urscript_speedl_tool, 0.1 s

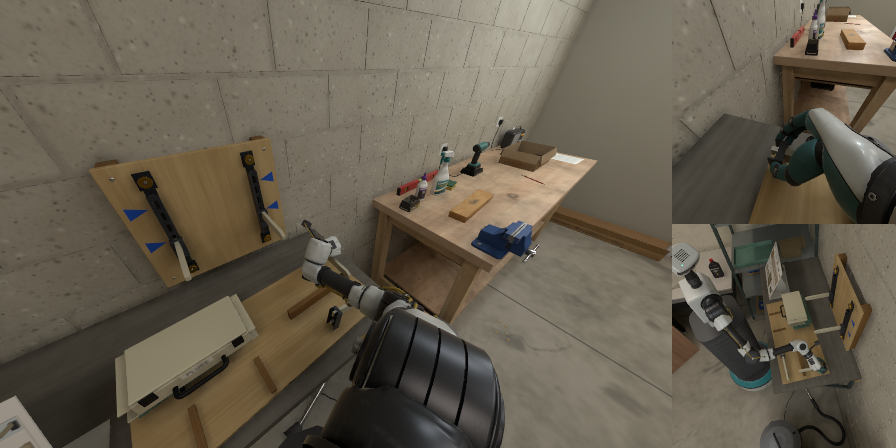R -54 631 698, -38 79 48, 79 0 62, 34, tips 15 21 124, 24 70 126, 6 71 125, -10 40 66, -21 39 59. Base. Head -60 36. Camera 707, 0 58 81, 100 0 0

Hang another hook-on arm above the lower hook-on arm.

speedl(in_tool([0.000, 0.000, 0.000, 0.00, 0.00, 0.00]), a=5)
rq_move(205)
set_thumb([0.000, -0.041, 0.001])
set_index([0.000, 0.000, 0.000])
set_middle([0.000, -0.018, 0.000])
set_ring([0.000, 0.000, 0.000])
set_little([0.000, 0.000, 0.000])
set_base([0.000, 0.000, 0.00])
set_head([0.00, 0.00])
